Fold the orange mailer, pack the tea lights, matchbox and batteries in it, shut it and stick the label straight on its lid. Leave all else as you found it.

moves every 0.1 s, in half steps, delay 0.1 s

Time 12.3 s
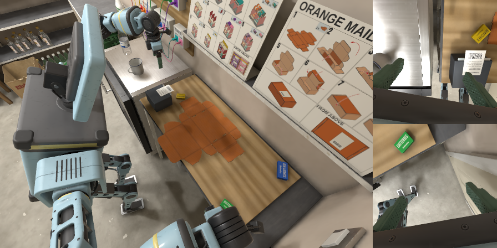C555 R522661260500600500535500406110e450613235 L458660468500600499536500407110e386621489

hold
R500494500 L500494500e503508503
R500480500e499488496 L499480498e510518508
R498464501499500498500e499476496 L499466498499500498500e512512507
R498452499e496464499 L500452500e513502503
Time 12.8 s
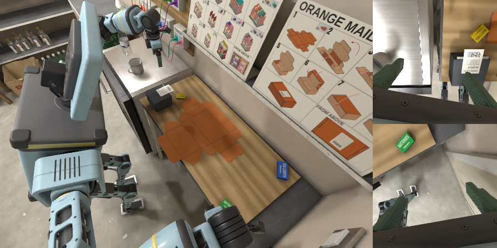C555 R522658260500600500535500406110e450611235 L458657468500600500536499407110e388623489

R498446499502500499500e497458503 L498446501e516496500
R500450500e497456503 L498452499e512488497
R500460500e498458501 L499460498e507482496
R500460500499500498500e496454501 L501460498502500499500e505476495
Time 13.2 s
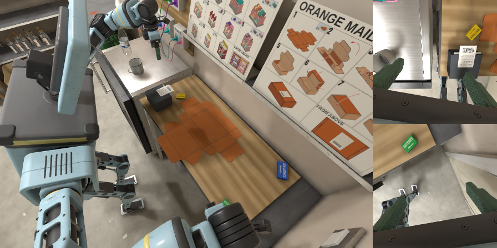C555 R522646260501600501535501406110e449603235 L457645468501600500536499407110e390622489

R500460500e495452503 L499460498e504476493
R500462500e497454505 L498462501e504480493
R500466500e500456506 L500468500e504480491
R502472501e500458506 L502474499e503478489
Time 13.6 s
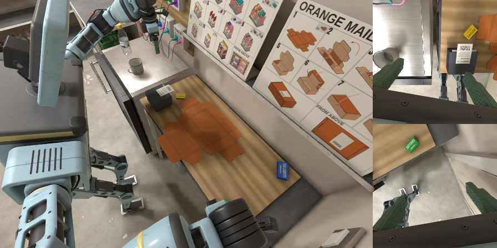C555 R522637260502600501535500406110e448592235 L457636468501600500536500407110e392617488

R502488501499500502500e504464507 L504488501499500502500e497478488
R502502501499500504500e508480506 L504502501499500502500e498486492
L502510501
hold
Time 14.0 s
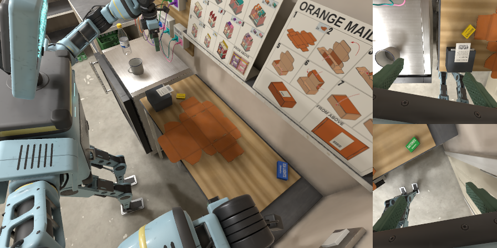C555 R522636260499600500535501407110e448584237 L458634468500600500536500407110e391612485

L500492500500500500500
R499494498
R501494502499502498497 L501496496502500499497
R502476524495508495500 L511498480509500496500e505480495
